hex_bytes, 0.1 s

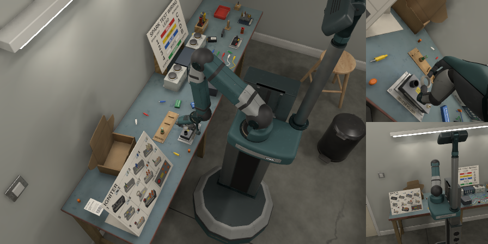R 11 1518 1018, 10 98 14, -93 4 35, 16, tips 18 25 107, 17 67 108, 6 45 64. Base. Camera 1614, 0 82 57, 100 0 0

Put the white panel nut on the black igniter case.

81380787A800800800FD6800800800800800800800800800800800800
